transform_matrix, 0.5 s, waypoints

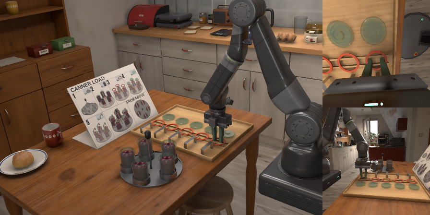R 429 -21 788, 0 0 -100, -100 0 0, 22. Base. Camera -292 1112 1536, 62 -68 -40, -76 -65 -8
matrix: 0.005 -1.000 -0.003 0.429 -1.000 -0.005 0.001 -0.021 -0.001 0.003 -1.000 0.788; gripper: 0.022
base: 0.000 0.000 0.000

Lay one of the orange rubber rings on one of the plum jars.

matrix: 0.005 -1.000 -0.002 0.428 -1.000 -0.005 0.001 -0.021 -0.001 0.002 -1.000 0.786; gripper: 0.035
